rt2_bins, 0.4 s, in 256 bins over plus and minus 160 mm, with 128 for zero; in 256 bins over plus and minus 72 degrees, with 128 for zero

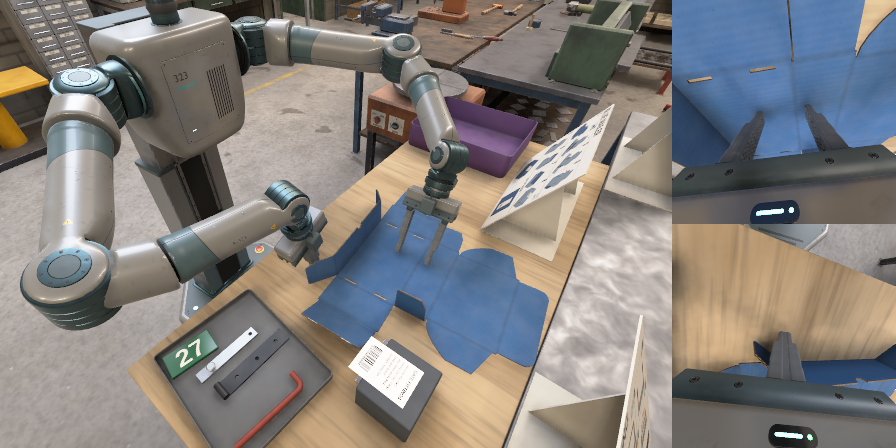R 521 -100 24, 2 26 -97, 0 97 26, 0. L 713 74 19, 0 -44 -90, 100 0 0, 70. Base. Camera 866 -519 694, -40 59 -70, 83 55 -1

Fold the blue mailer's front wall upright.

0 127 129 128 128 128 128 255 128 128 128 128 128 128 115 128 128 128
